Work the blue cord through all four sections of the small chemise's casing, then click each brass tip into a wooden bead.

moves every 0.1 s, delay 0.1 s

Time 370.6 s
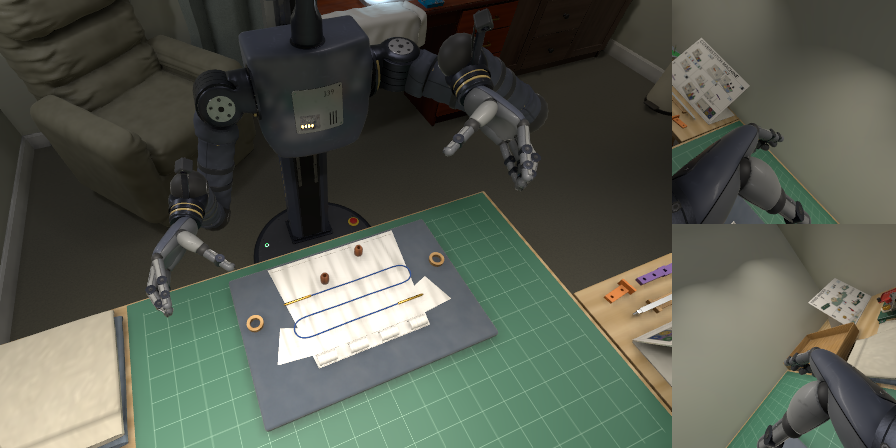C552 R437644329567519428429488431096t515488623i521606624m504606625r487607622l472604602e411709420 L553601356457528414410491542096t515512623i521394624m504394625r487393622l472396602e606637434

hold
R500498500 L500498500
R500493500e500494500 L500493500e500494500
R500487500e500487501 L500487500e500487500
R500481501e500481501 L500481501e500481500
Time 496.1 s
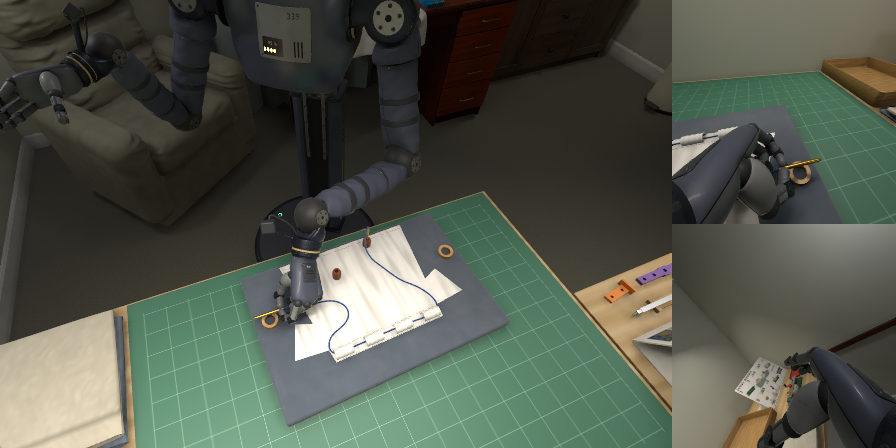C552 R361604389515519403402488482096t515488623i521606624m504606625r487607622l472604602e390669480 L465693338446581476459500591000t518463606i519447608m507456564r490459557l478459552e538668429

L505488504499504494500r500498499l500499499
L505485505497506490500e511494490
L506485506496508486500
L507486505497509484500
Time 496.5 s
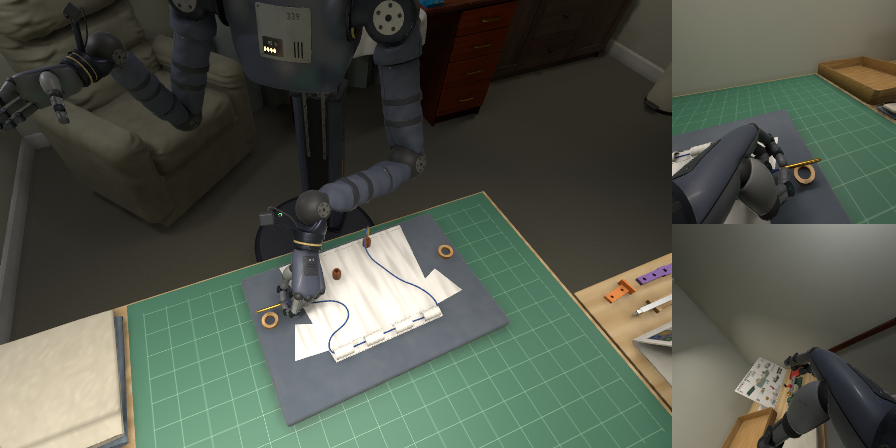C552 R361604389515519403402488482096t515488623i521606624m504606625r487607622l472604602e390669480 L467688340453585476464506593000t518463606i519447608m507455563r490458556l478458551e542667427

L507487505497509484500
L506489506496509484500
L507491506496509484500
L507492507496510484500
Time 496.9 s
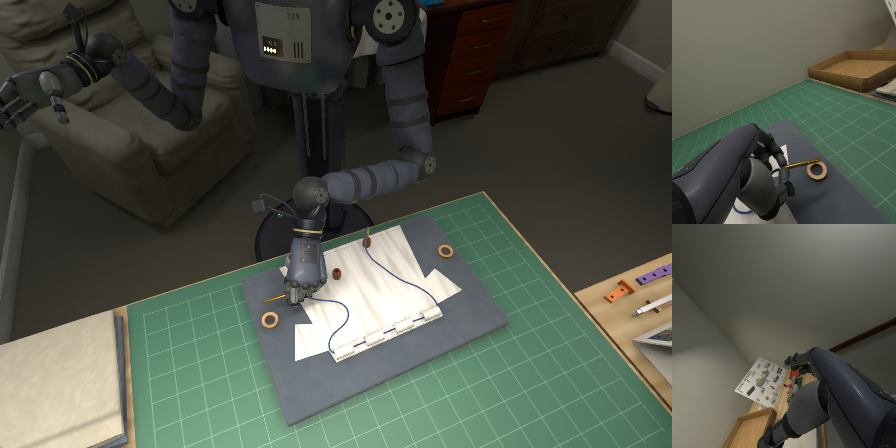C552 R361604389515519403402488482096t515488623i521606624m504606625r487607622l472604602e390669480 L471683342471593476480519596000t518463606i519447608m507455563r490457556l478458551e546664422

L508492507496510484500
L508494507497509484500
L507495507497509484500e510491490
L507495506496509484500e511490491
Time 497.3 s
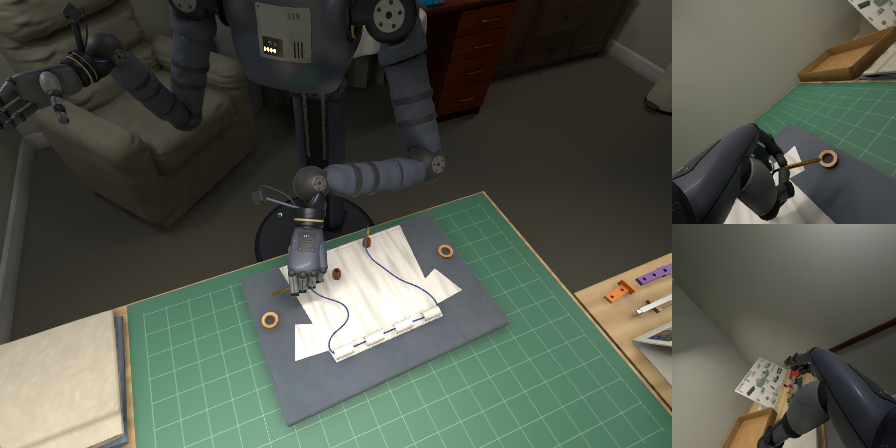C552 R361604389515519403402488482096t515488623i521606624m504606625r487607622l472604602e390669480 L475680345491596473500527596000t518463606i519447608m507455563r490457556l478458551e550661418

L507496507496509484500
L508497507497509484500
L508497507497510484500
L508497507496510484500
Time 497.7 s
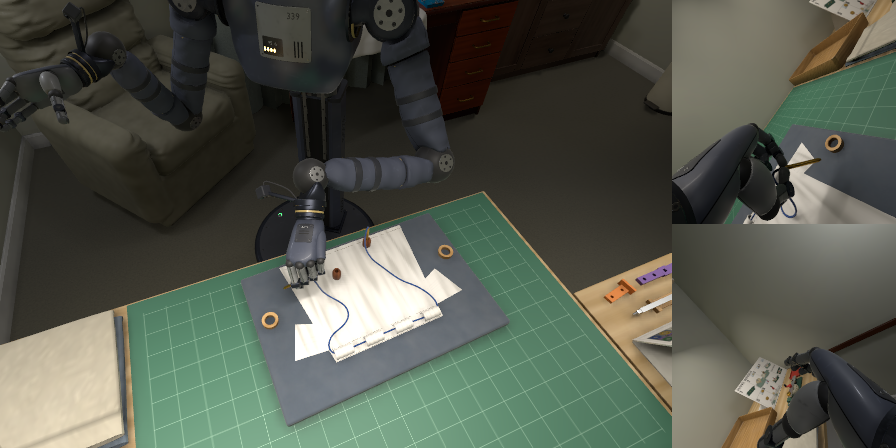C552 R361604389515519403402488482096t515488623i521606624m504606625r487607622l472604602e390669480 L479678348510594467521531593000t518463606i519447608m507455563r490457556l478458551e554657415

L507497508496509484500
L508498508496509485500
L508498508497509484500
L509498508497509484500
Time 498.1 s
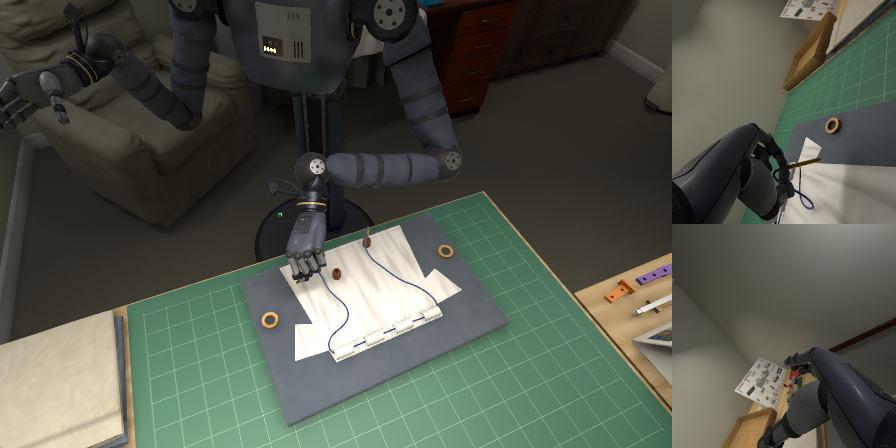C552 R361604389515519403402488482096t515488623i521606624m504606625r487607622l472604602e390669480 L484676351526587458541529586000t518463606i519447608m507455563r490457556l478458551e558654413

L509498508496509484500
L509499509496509484500e511491496
L509499510496509484500
L511499510496510484500
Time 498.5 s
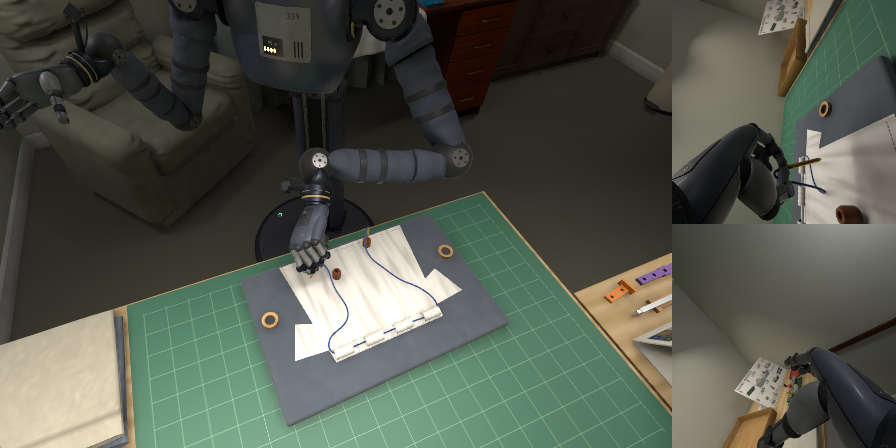C552 R361604389515519403402488482096t515488623i521606624m504606625r487607622l472604602e390669480 L488675354540576449559522578000t518463606i519447608m507455563r490457556l478458551e562650412

L512499510497509485500
L512499511497508486500
L512501511498506489500
L512503511499504493500
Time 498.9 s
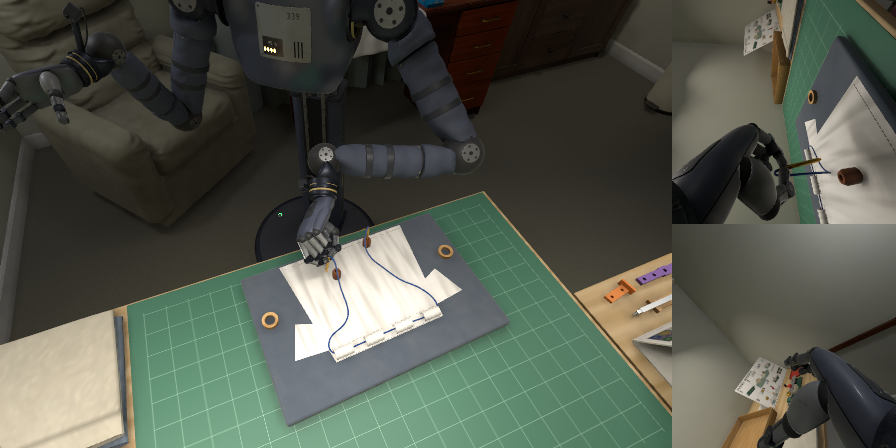C552 R361604389515519403402488482096t515488623i521606624m504606625r487607622l472604602e390669480 L493674358548562438573511568000t518463606i519447608m507455563r490457556l478458551e568647412

L509505508499502497500
L505508504
L502508502
L500504501500500499500
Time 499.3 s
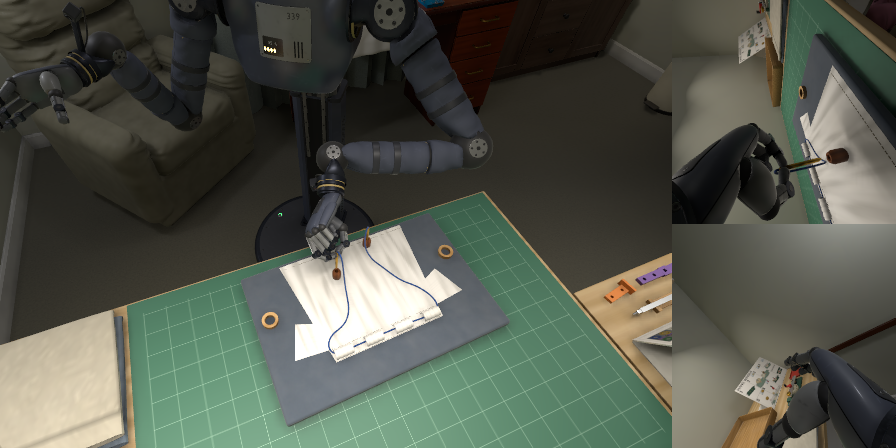C552 R361604389515519403402488482096t515488623i521606624m504606625r487607622l472604602e390669480 L497676362550558435576507565000t518463606i519447608m507455563r490457556l478458551e572646415

hold
hold
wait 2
L500501499499500500500
L499503499499500499500
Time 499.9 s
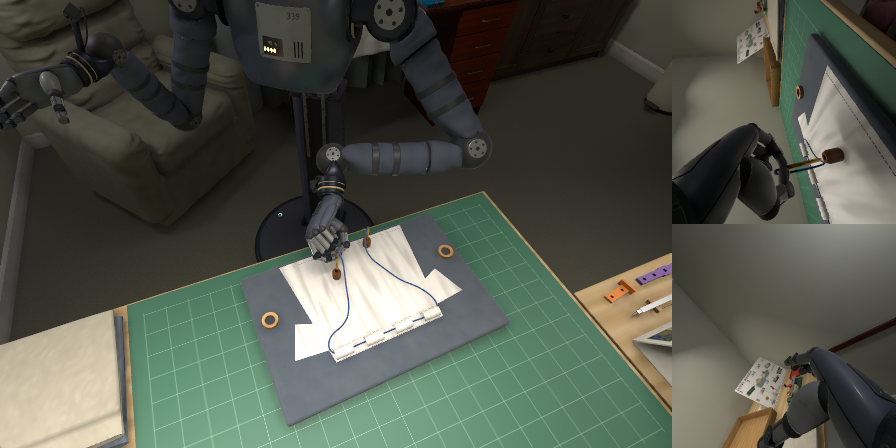C552 R361604389515519403402488482096t515488623i521606624m504606625r487607622l472604602e390669480 L498677362550557435576507565000t518463606i519447608m507455563r490457556l478458551e572646415

L499504500499500499500
L500504500
L501504500
L500504500
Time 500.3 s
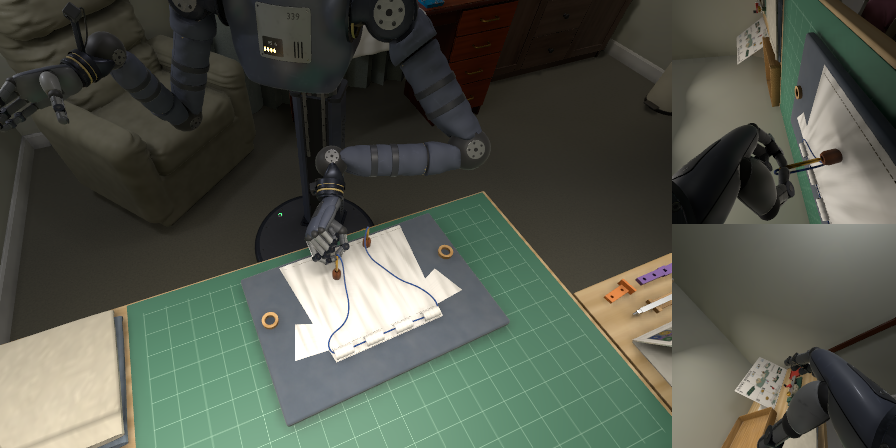C552 R361604389515519403402488482096t515488623i521606624m504606625r487607622l472604602e390669480 L497679361551556434576507565000t518463606i519447608m507455563r490457556l478458551e571647415

L500504500
L500503500
L500503500
L500504500
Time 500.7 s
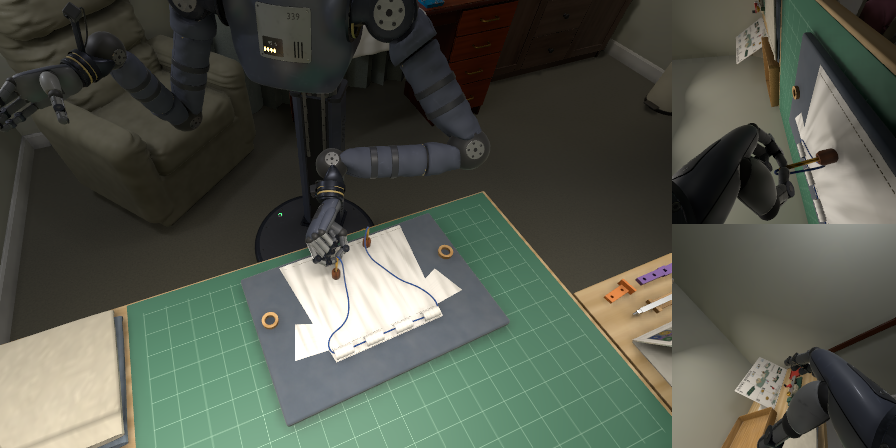C552 R361604389515519403402488482096t515488623i521606624m504606625r487607622l472604602e390669480 L497680361551556434576507565000t518463606i519447608m507455563r490457556l478458551e571647416

L500505501
L500505501
L501505500
hold
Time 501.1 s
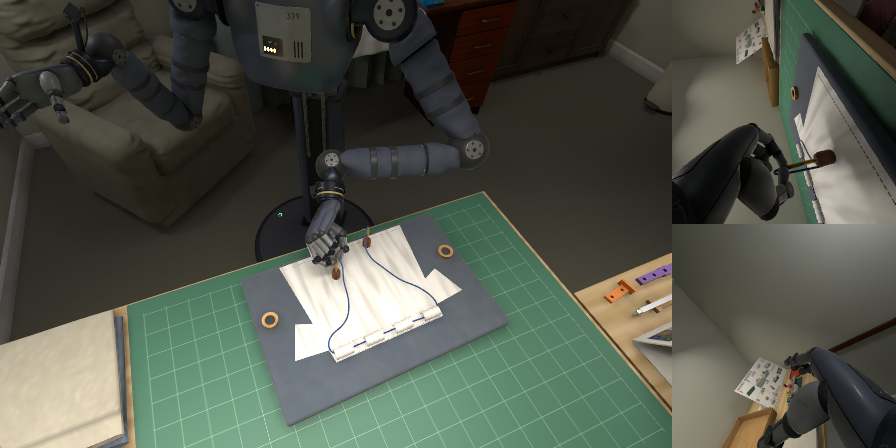C552 R361604389515519403402488483096t515488623i521606624m504606625r487607622l472604602e390669480 L497681362551556434576507565000t517463606i519447608m507455563r490457556l478458551e571647416

hold
hold
hold
L500502500t503488493i502511493m500500501r500500501l501500501
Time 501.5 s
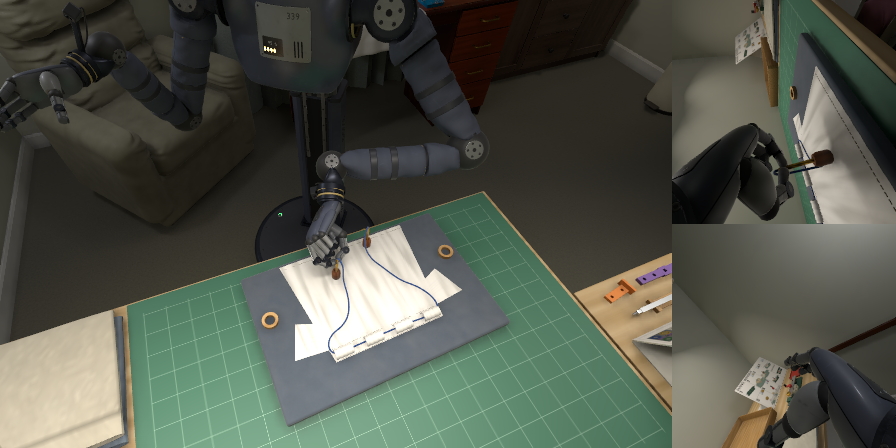C552 R361604389515519403402488482096t515488623i521606624m504606625r487607622l472604602e390669480 L497682361551556434576507565000t517463606i519447608m507455563r490457556l478458551e571648416

L499502500499500499500t504482488i504516488
L499503501499500498500t504481488
L499503501499500498500t504480488i504518488r500500499
L499504501499500498500m500500499l500500499
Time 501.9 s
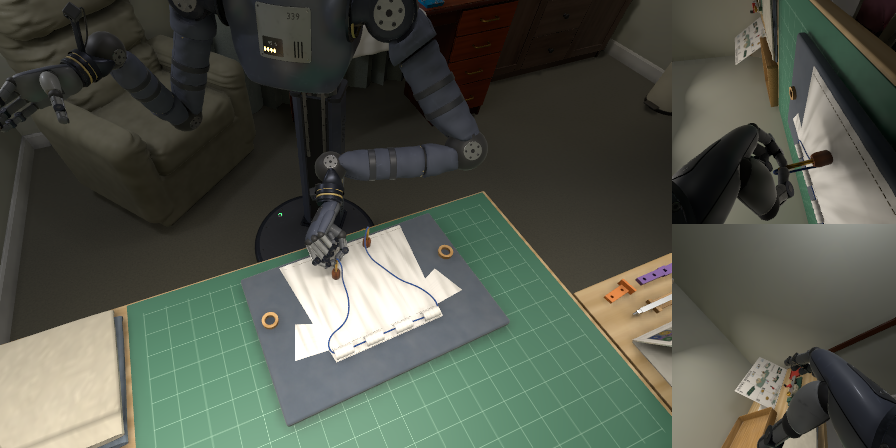C552 R361604389515519403402488482096t515488623i521606624m504606625r487607622l472604602e390669480 L497682362552554434576507565000t517462606i519447608m507455564r490457557l479458552e570648416

L500505501500500498500i504518487
Lt505481487
hold
hold
hold
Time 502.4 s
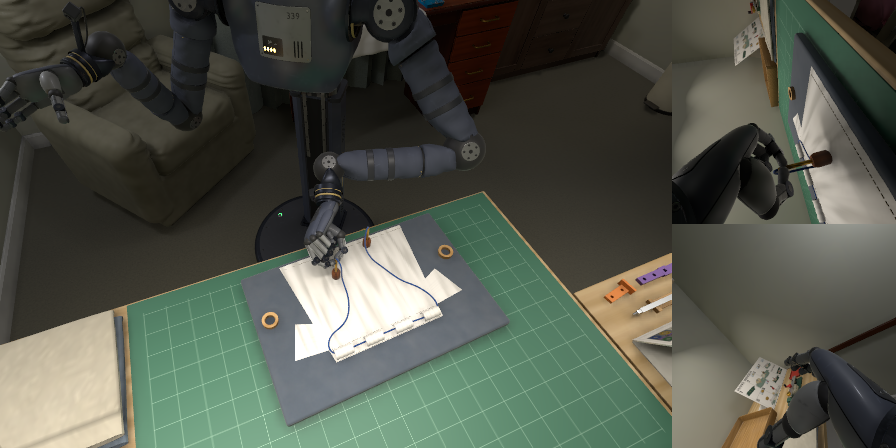C552 R361604389515519403402488483096t515488623i521606624m504606625r487607622l472604602e390669480 L497683362552553433576506565000t517462606i519447608m507455563r490457556l478458551e570649416

L500505500500500500500e500499498
L500506500
L501507500
L501508501500500500500
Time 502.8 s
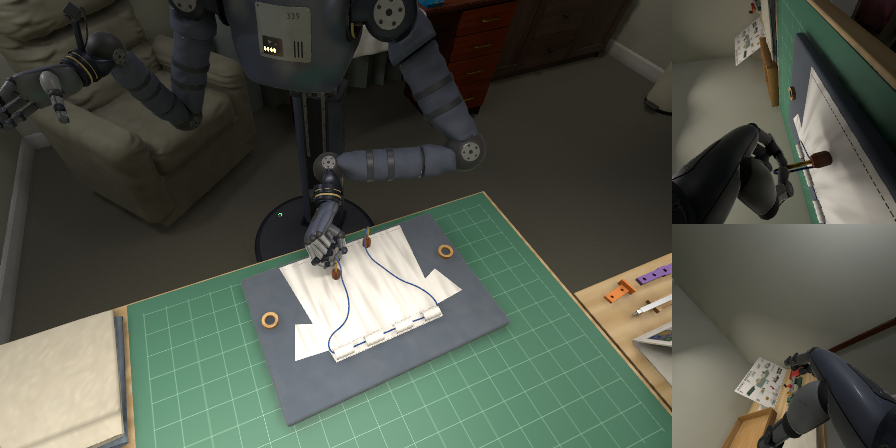C552 R361604389515519403402488483096t515488623i521606624m504606625r487607622l472604602e390669480 L497683362552552433576507565000t517462606i519447608m507455563r490457556l478458551e569648416

L501509501
L501510501500500499500
L501509500
L500507501
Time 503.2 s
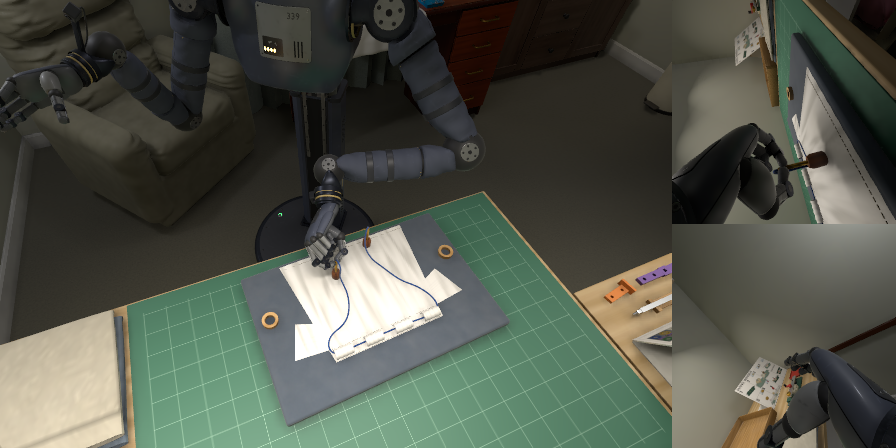C552 R361604389515519403402488482096t515488623i521606624m504606625r487607622l472604602e390669480 L497684362553551432576507564000t516462606i519447608m507455563r490457556l478458551e569649416

L501507501
hold
hold
hold
L501506500t503490494i502510494
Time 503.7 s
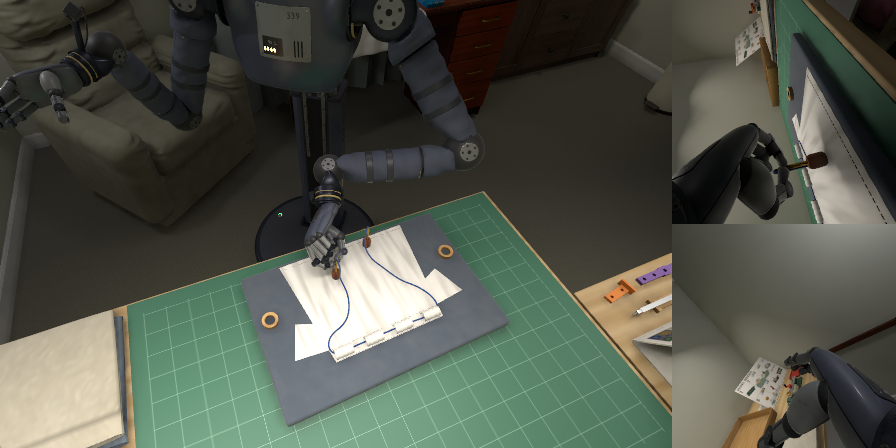C552 R361604390515519403402488483096t515488623i521606624m504606625r487607622l472604602e390669480 L497684362552551432576508564000t516462606i519447608m507455563r490457556l478458551e569649416

L501504500t501500500i500501500
L501502500t500502500i500499500
L501500500t500503500i499497500
Lt500504500i500496500
L499498501t500508500i499490500m500501503r500501502l500501501
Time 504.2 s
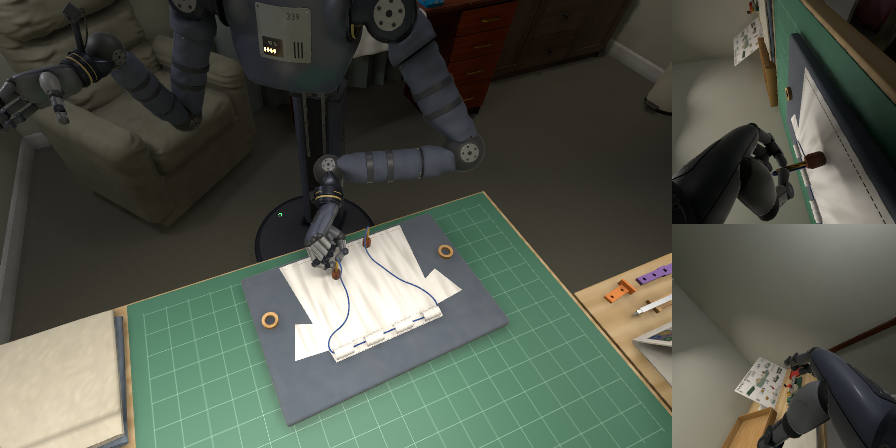C552 R361605389515519403402488482096t515488623i521606624m504606625r487607622l472604602e390669480 L497685362553552433576506565000t516464606i519445608m507455563r490457556l478458551e569649416

L498498502t501508501i499490499m500501506r500502506l501503503
L496499504t501505501m499500507r500501505l500501504
L493499509t501502500m499500506r500501503l500501503
L489496513500500501500m500500506r500500502l500501506
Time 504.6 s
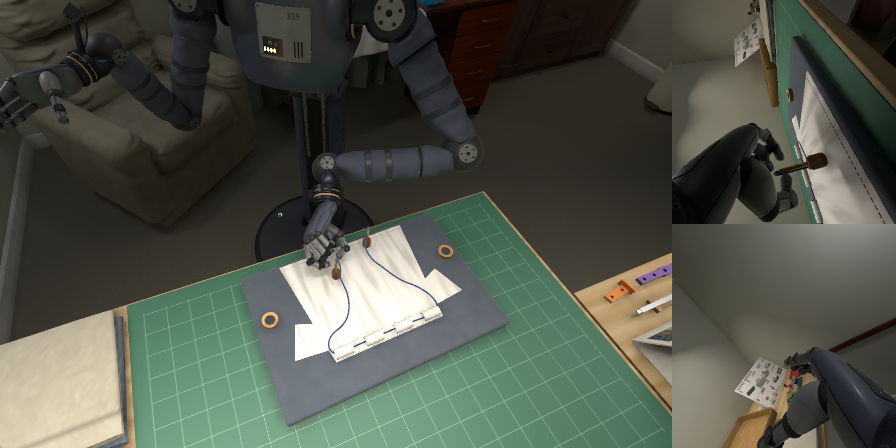C552 R361604389515519403402488482096t515488623i521606624m504606625r487607622l472604602e390669479 L496684363553552433576507565011t517472607i518435607m506456569r490459561l478460554e569650417

L486489516502500502500m500500504r500500502
L484482518505500503500t499504500i499496500m500500503r500500502
L484474518509500507500t498512501i498488500r500500502e489503494
L486469516511500509500r500500502e490500491
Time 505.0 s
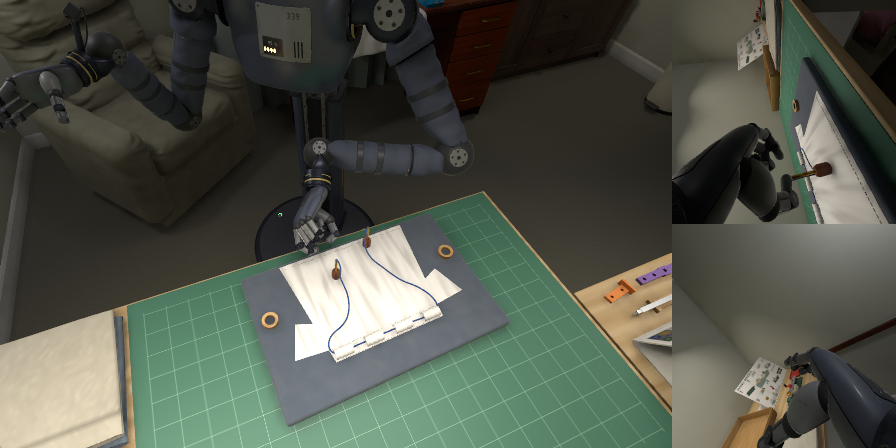C552 R361604389515519403402488483096t515488623i521606624m504606625r487607622l472604602e390669480 L490680370551556434576507565012t517472606i517434607m506456574r490459563l478461559e564653417

L488470514511500509500r500500502
L489473512510500508500t500503500r500500502
L492479510507500505500
L494486507504500503500
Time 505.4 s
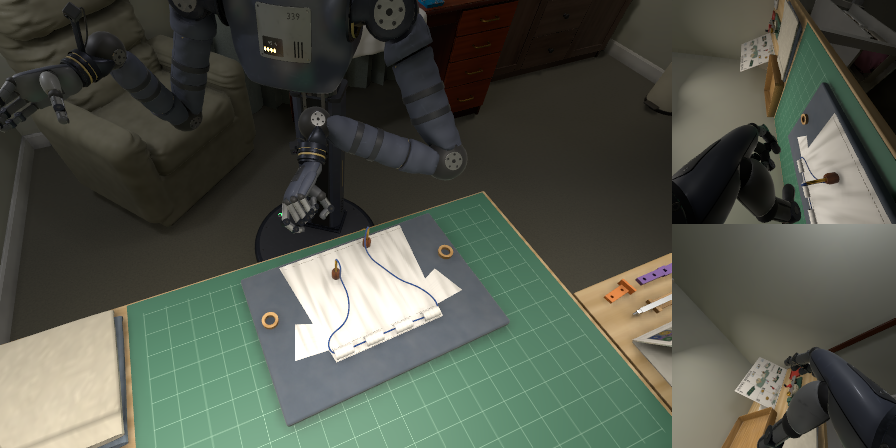C552 R361604389515519403402488483096t515488623i521606624m504606625r487607622l472604602e390669480 L484666377542573445575506565029t516483607i516423608m506456574r490459565l478461559e560653414

L497493503
hold
hold
hold
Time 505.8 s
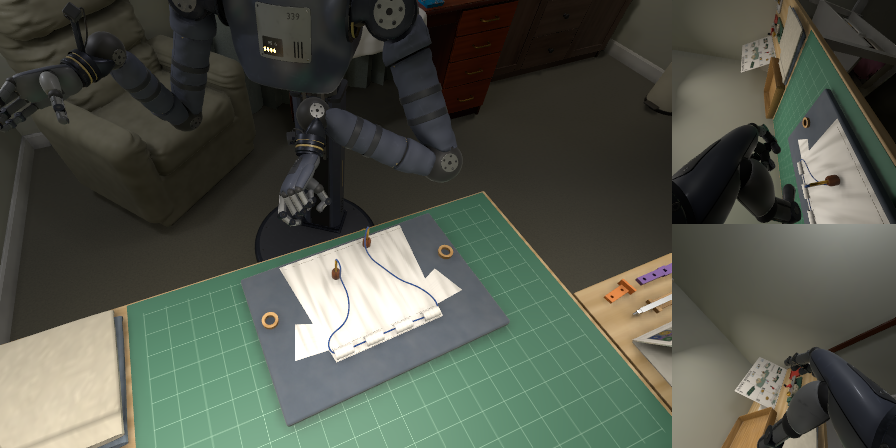C552 R361604389515519403402488482096t515488623i521606624m504606625r487607622l472604602e390669480 L483664379540575447575506566029t516484607i516422608m506456574r490459566l478461559e557654413

hold
hold
hold
hold
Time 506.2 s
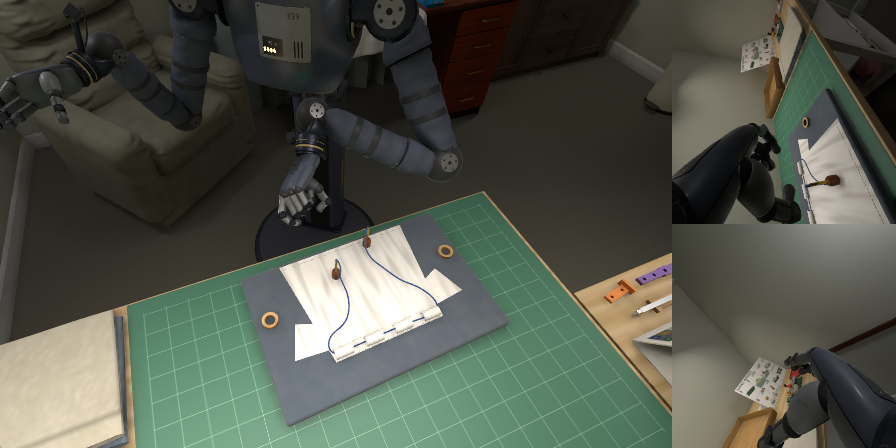C552 R361604389515519403402488482096t515488623i521606624m504606625r487607622l472604602e390669480 L483664379541575447575506566029t516484607i516422608m506456574r490459566l478461559e557654413

hold
hold
hold
hold
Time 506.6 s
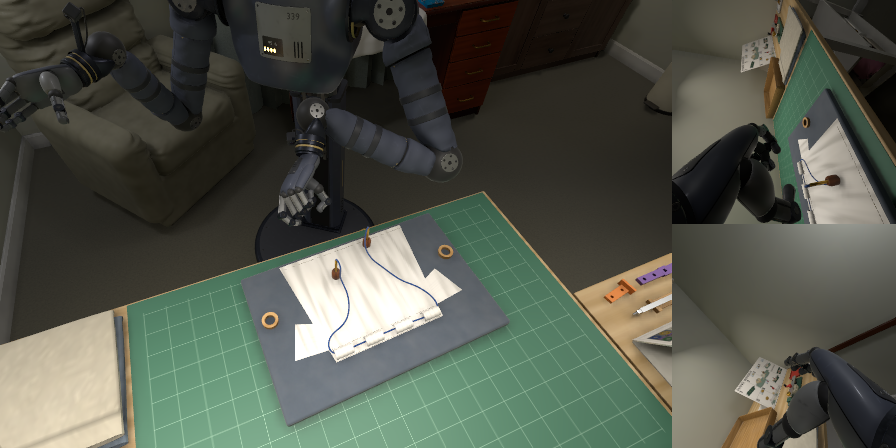C552 R361604389515519403402488482096t515488623i521606624m504606625r487607622l472604602e390669480 L483664379541575447575506566029t516484607i516422608m506456574r490459566l478461559e557654413

done
